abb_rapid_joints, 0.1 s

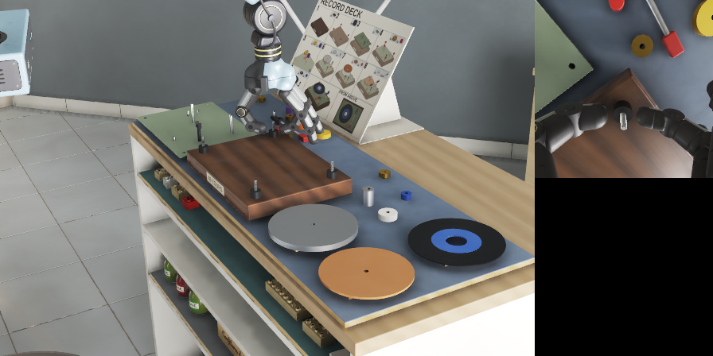R joints -15 52 -5 107 8 20 29, 685 112 61, 3 -2 -100, 91 -42 4, 29, tips 0 -29 158, 30 100 174, 0 23 160, -30 96 175. Torso joints 675. Base. Camera 290 -1661 795, 19 89 -42, 97 -22 -4
MoveAbsJ [-14.9,51.7,-5.2,107.0,7.7,19.9,29.2], vmax, fine, tool0;
g_MoveTo 28.9;
Set_thumb [0.0,-29.2,157.5];
Set_index [30.3,100.2,174.3];
Set_middle [0.0,23.0,159.7];
Set_ring [-30.3,96.0,175.0];
Set_torso [675.0];
Set_base [0.0,0.0,0.0];

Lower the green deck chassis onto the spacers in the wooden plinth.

MoveAbsJ [-15.3,49.2,-5.6,107.7,7.6,21.6,29.3], vmax, fine, tool0;
g_MoveTo 28.7;
Set_thumb [0.0,-27.9,157.3];
Set_index [30.3,118.2,162.3];
Set_middle [0.0,25.0,159.7];
Set_ring [-30.3,118.0,163.0];
